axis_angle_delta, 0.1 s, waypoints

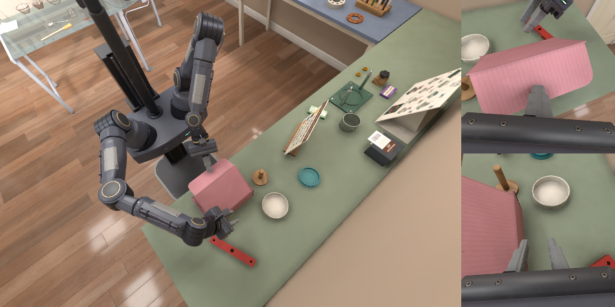R 675 -55 131, 7 63 -78, 99 -10 1, 32. L 464 -3 183, 60 -29 -74, -44 -90 0, 0. Base. Camera 835 -146 1028, -38 27 -88, 66 75 -5

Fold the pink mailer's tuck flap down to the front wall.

right position: -0.1 3.4 -3.4; rotation: -0.71 0.04 0.70 0.6
left position: 0.1 0.0 -0.1; rotation: -0.22 -0.65 0.73 0.9; gripper: 0.2
base: 0.0 0.0 0.0
